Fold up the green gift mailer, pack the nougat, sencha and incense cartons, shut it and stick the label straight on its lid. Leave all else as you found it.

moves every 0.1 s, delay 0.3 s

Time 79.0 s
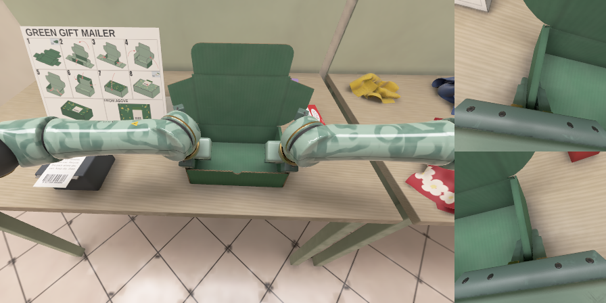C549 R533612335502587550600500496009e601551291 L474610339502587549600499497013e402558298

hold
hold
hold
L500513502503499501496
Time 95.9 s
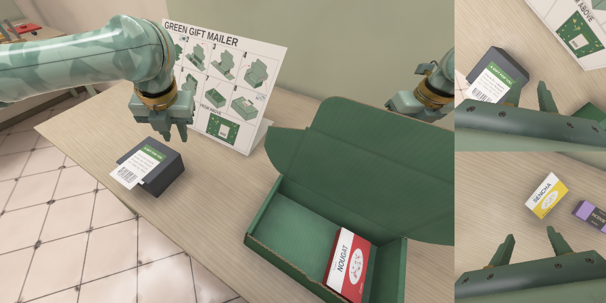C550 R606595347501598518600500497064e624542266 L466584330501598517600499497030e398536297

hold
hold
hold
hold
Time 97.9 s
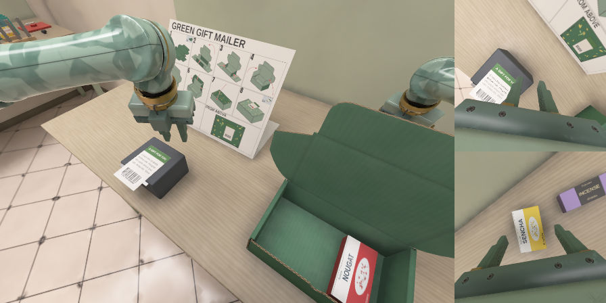C550 R623607356529594518553500415092e618546274 L466584330501598518600499497030e398536297

hold
hold
R501503500500500500497
R501503500500500500497
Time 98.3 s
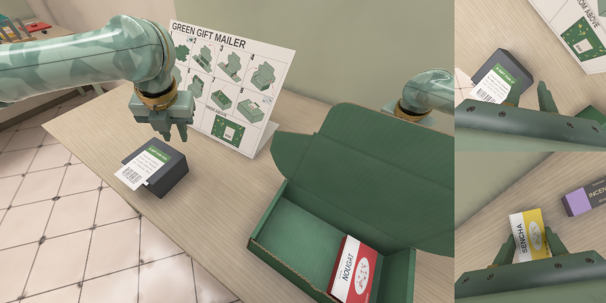C549 R624612357529594518554500416055e617547276 L466584330501598518600499497030e398536297

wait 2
R499482499500498500500
R497462497500494500500
R491459495501484500500
R486472490500474500500
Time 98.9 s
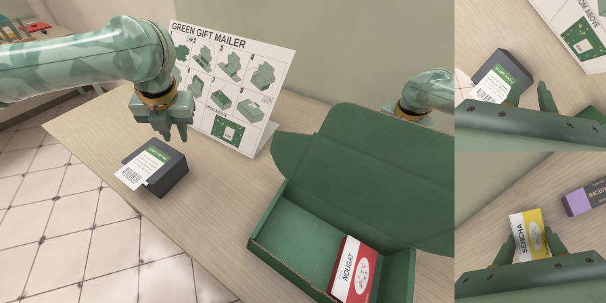C549 R624612357529594518554500416055e617547276 L466584330501598518600499497030e398536297

R482484489500468500500
R480490488499467500500
R478493486499467500500
R477495486500467501500
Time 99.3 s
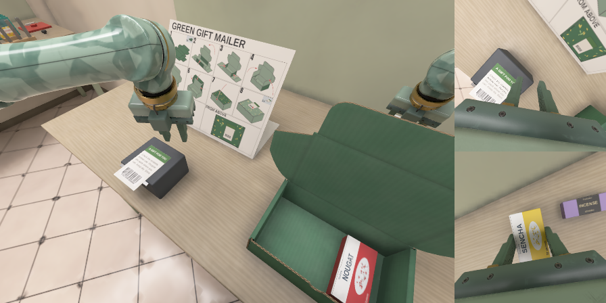C549 R620598354523594526574500433055e622543270 L466584330501598518600499497030e398536297

R477496486500467501500
R478496487500469500500
R486498491499480500500
hold
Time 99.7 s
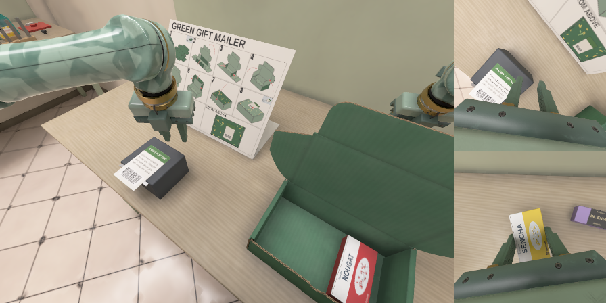C550 R611596349509594534597500474055e627543261 L466584330501598518600499497030e398536297

R499500499
hold
B499500499
B492503491
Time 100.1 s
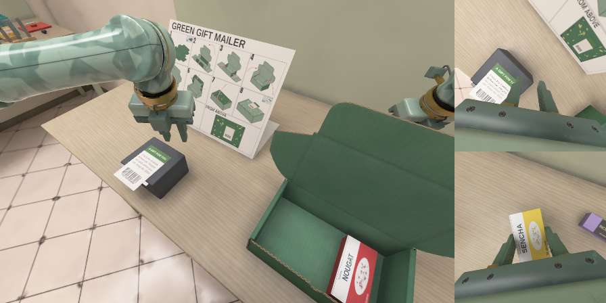C550 R606595346501594534600500498055e628543258 L466584330501598518600499497030e398536297

B478509476
B464516460
B455522448
R501497498501500500500 B452528440
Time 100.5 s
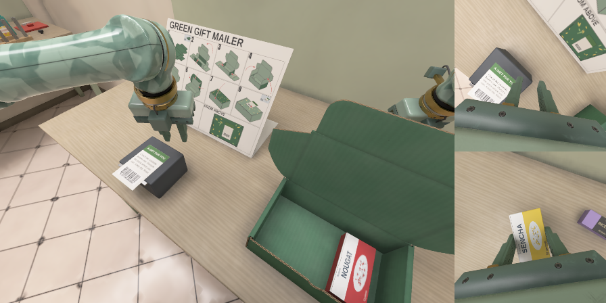C550 R606596345501594533600500498055e628543259 L466584330501599517600499497030e397536296

B456524448
B465515462
B479507478
R501502501
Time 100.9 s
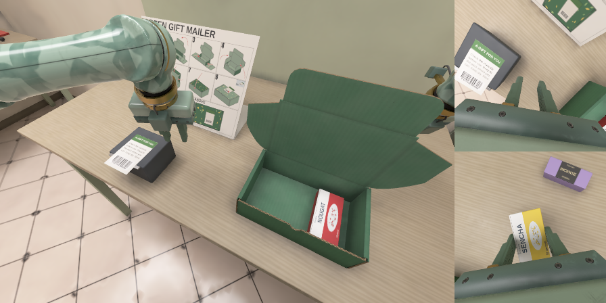C549 R606595346501594534600500498055e629543263 L466584330501598518600499497030e397536298

hold
hold
hold
hold
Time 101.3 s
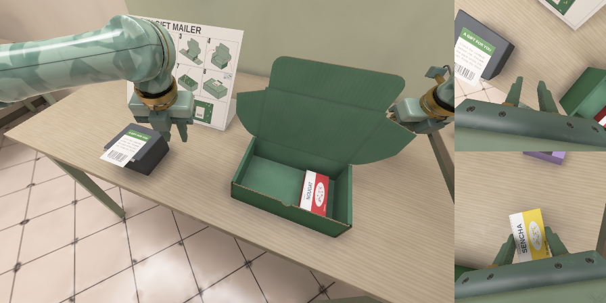C549 R606595346501594535600500498055e628543258 L466584330501598518600499497030e398536297

hold
hold
hold
hold
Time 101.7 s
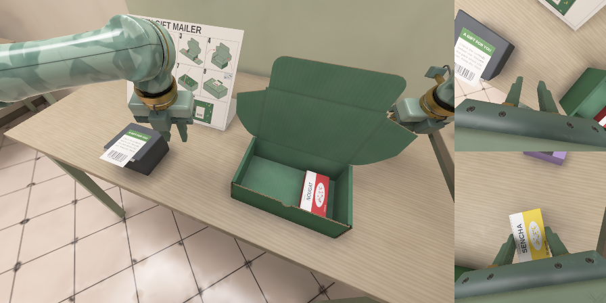C549 R606595346501594534600500498055e628543258 L466584330501598518600499497030e398536297

R496483485500502500500
R493466470500504500500
R492457463500504500500
R492457463500504500500
R491458464500504501500
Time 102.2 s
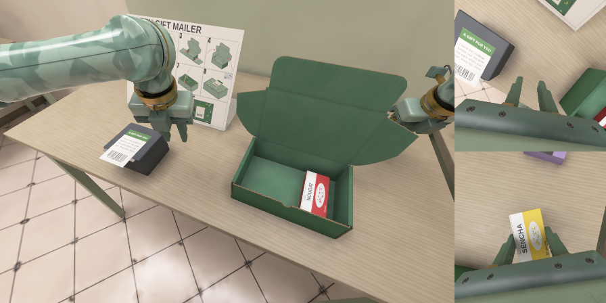C550 R606593344501594534600500497055e629542256 L466584330501598517600499497030e398536297

R491459464500504501500
R490459463499504500500
R487460463499505500500
R481463463499505500500
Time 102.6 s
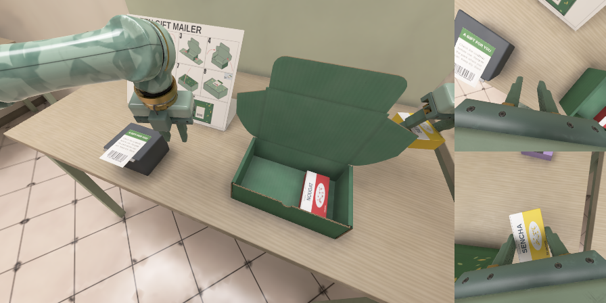C550 R603576329503594535600500491055e633538246 L466584330501598517600499497030e398536297

R474467464499504500500
R466474467499504500500
R459481470499504501500
R453491475499504501500
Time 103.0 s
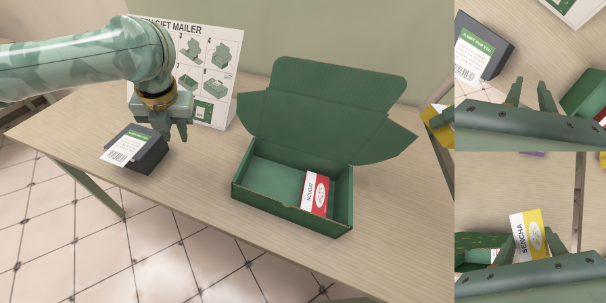C550 R597559314506594535599500484055e634535240 L466584330501598517600499497030e398536297

R449500482499504500500e489478529
R448511491499504500500
R450520499500504500500
R454528507500504501500
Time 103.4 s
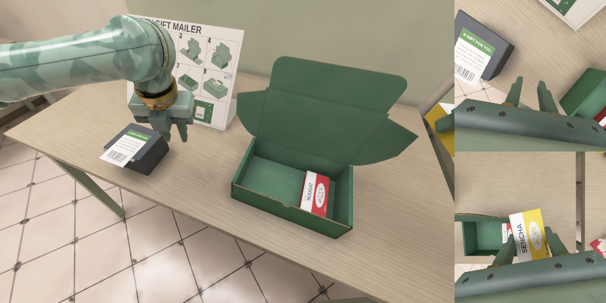C549 R582551301507594534598500478055e632530245 L466584330501598518600499497030e398536297

R458532513500504501500
R460535516500504501500
R460535517500504501500
R461535517500504501500
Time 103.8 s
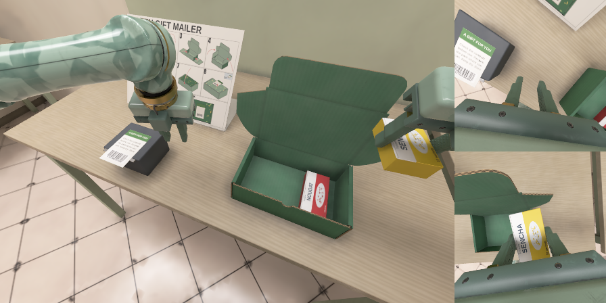C550 R564557300510594533596499473055e624522262 L466584330501598518600499497030e398536297

R462536517500504501500
R464538516501504501500
R468537514501503501500e469525528
R480524508
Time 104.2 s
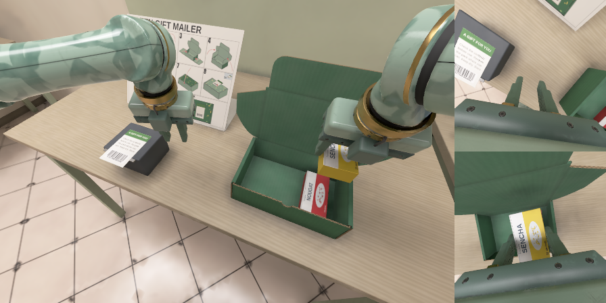C550 R545574307512594532594499466055e611524280 L466584330501598518600500497030e398536297

R492510502
hold
hold
hold
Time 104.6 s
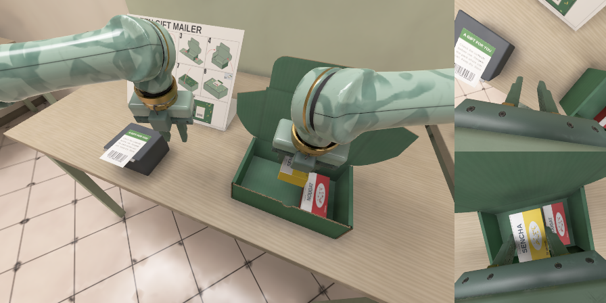C550 R533588313514594531592499461055e599532291 L466584330501598517600499497030e398536297

hold
hold
R500499498
hold
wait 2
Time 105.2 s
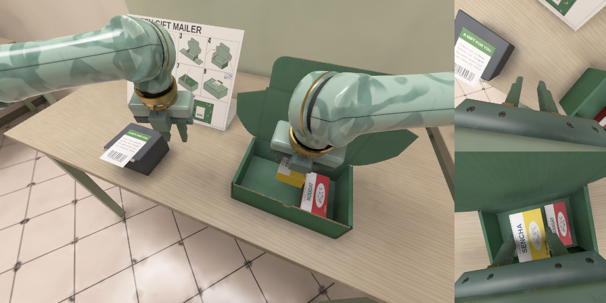C550 R533588313513594532592500462055e598533292 L466584330501598518600499497030e398536297

R501519500
R501540501500501500500
R501550500
R501547499e499538499
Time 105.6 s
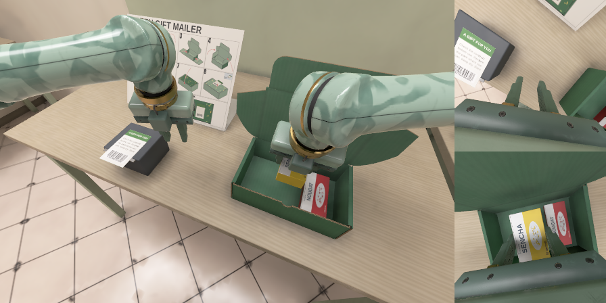C550 R533588313513594532592500462055e598533292 L466584330501598518600499497030e398536297

R500535499e500531498
R500523499501500500507
R500511499
hold
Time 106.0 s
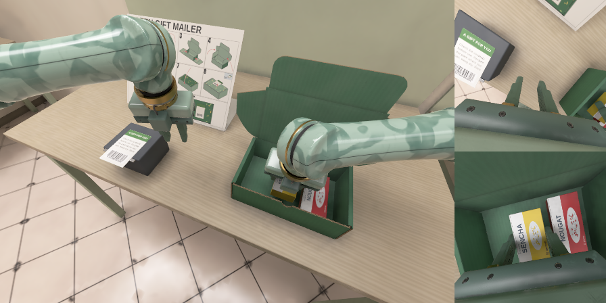C550 R533608313513594531592500461055e598546292 L466584330501598518600499497030e398536297

hold
hold
hold
R500478500
R500456500
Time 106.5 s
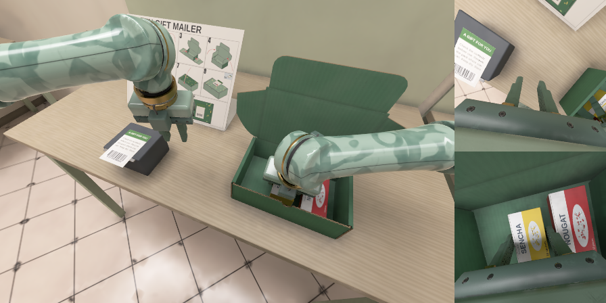C550 R533612313513594532592500461062e598551292 L466584330501598518600499497030e398536297

R503445499500499500500
R510448497499498500500
R524460494498497500500
R538473491497496500500e538492469
